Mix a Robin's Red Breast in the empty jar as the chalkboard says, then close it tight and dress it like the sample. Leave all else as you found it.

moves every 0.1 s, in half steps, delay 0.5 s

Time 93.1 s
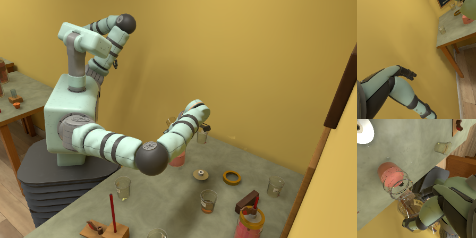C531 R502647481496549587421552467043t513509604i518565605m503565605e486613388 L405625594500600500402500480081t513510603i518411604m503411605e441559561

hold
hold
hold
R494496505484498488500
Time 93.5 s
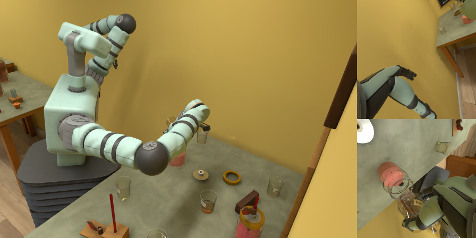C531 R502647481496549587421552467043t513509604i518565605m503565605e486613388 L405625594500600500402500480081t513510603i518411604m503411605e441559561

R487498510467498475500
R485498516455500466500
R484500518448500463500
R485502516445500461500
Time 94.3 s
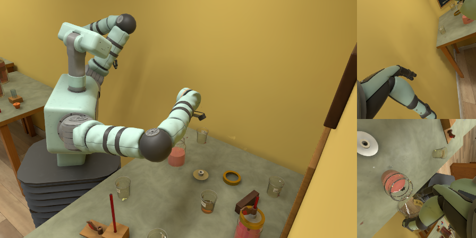C531 R500649483509573568435556449043t513509604i518565605m503565605e489603398 L405625594500600500402500480081t513510603i518411604m503411605e441559561

R487486518446500462500
R497472520445500461500
R516458515446500462500
R553454493457496467500
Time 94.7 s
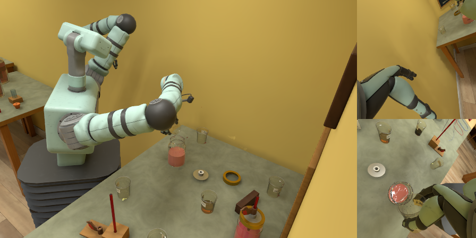C531 R499650484534588533450547427043t513509604i518565605m503565605e490589418 L405625595500600500402500480081t513510603i518411604m503411605e441559561

R590456470467490470500
R608464456475484476500
R612476454480482480500
R616486460482482481500
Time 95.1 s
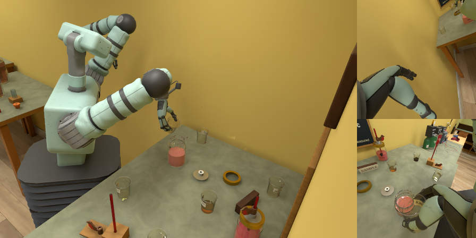C531 R501644487560580498461526412043t513509604i518565605m503565605e482576444 L405625595500600500402500480081t513510603i518411604m503411605e441559561

R617494465482480484500
R617504471485478486500
R618514474488478489500
R617530478492476491500
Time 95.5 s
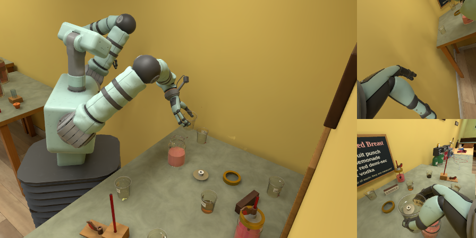C531 R524636480574566489474513404043t513509604i518565605m503565605e477572448 L405625594500600500402500480081t513510603i518411604m503411605e441559561

R614546486495476494500
R606562495497476498500
R594578501498476499500
R577594508501478498500
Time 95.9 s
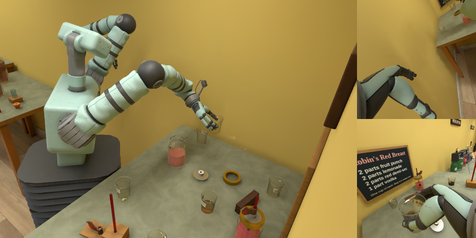C531 R550636475582557493489503401043t513509604i518565605m503565605e482578447 L405625595500600500402500480081t513510603i518411604m503411605e441559561

R559604512503482500500
R537602508503486500500
R519592504502490501500
R506574499
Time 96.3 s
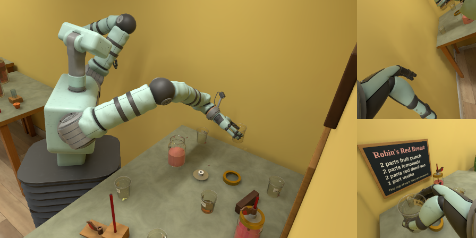C531 R574649475584554505506499400043t513509604i518565605m503565605e491595448 L405625595500600500402500480081t513510603i518411604m503411605e441559561

R498554496
R498532496
R498514496
hold
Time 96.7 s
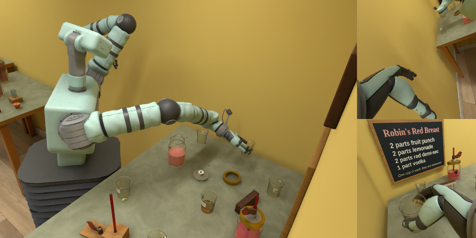C531 R583670478583554513516499401043t513509604i518565605m503565605e494615451 L405625595500600500402500480081t513510603i518411604m503411605e441559561

hold
hold
hold
hold
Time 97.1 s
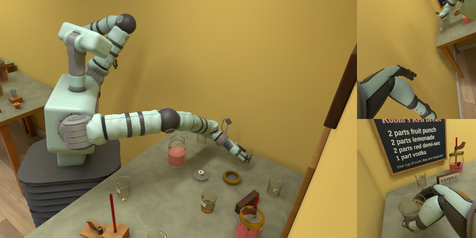C531 R584678478583554514517500401043t513509604i518565605m503565605e494621453 L405625595500600500402500480081t513510603i518411604m503411605e441559561

R498498493
hold
R498498496
hold
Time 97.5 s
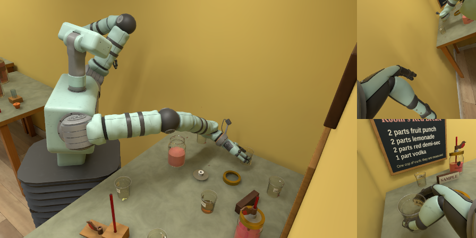C531 R584678478583554514517500401043t513509604i518565605m503565605e494621452 L405625595500600500402500480081t513510603i518411604m503411605e441559561

hold
Rt499507500
Rt500502500i500499500m500499500
Rt500499500i500501500m500501500
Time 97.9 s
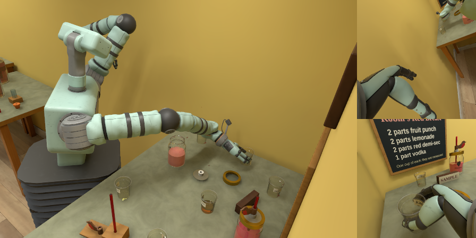C531 R584678477583554514517500401043t514509604i518565605m503565605e494621452 L405625595500600500402500480081t513510603i518411604m503411605e441559561

Rt500499500i500502500m500502500
Rt500498500i500502500m500502500
Rt500498500i500503500m500503500
Rt500495500i500507500m500507500
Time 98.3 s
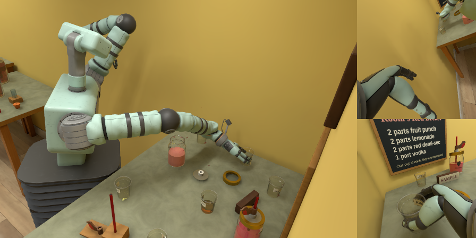C531 R584678478583554514517500401044t513508605i518565605m503565605e494621452 L405625595500600500402500480081t513510603i518411604m503411605e441559561

Rt500490500i500512500m500512500
Rt499487499i500513500m500515500
Rt499491500i500510500
Ri500507500
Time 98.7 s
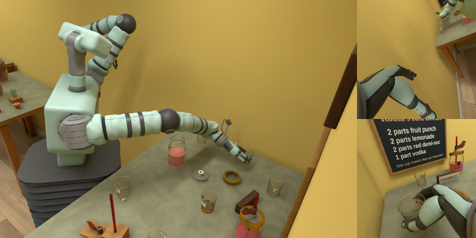C531 R584678478583554514517500401048t514506605i518567605m503567605e494621452 L405625595500600500402500480081t513510603i518411604m503411605e441559561

hold
hold
hold
R486484495
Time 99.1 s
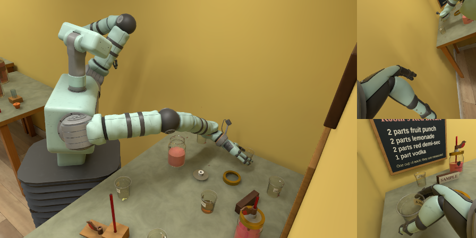C531 R584678478583554514517500401074t513495604i518581606m503582605e494621452 L405625595500600500402500480081t513510603i518411604m503411605e441559561

R473472492
R463460492
R460456493
R473470492
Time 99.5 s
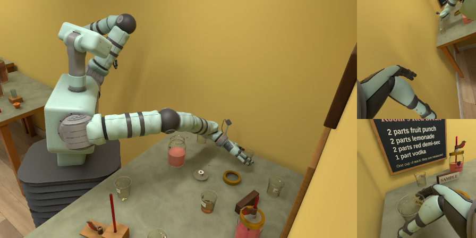C531 R584678477583554514517500401078t512494604i518585606m503584605e494621452 L405625595500600500402500480081t513510603i518411604m503411605e441559561

hold
hold
hold
hold
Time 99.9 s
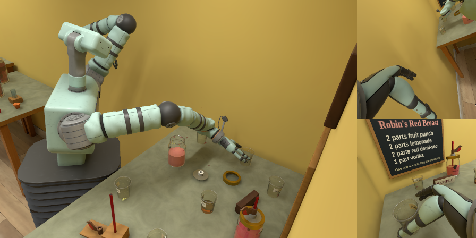C531 R577671476583554515517500401078t512494605i518585606m503584605e494609448 L405625595500600500402500480081t513510603i518411604m503411605e441559561

hold
R497494500
hold
hold
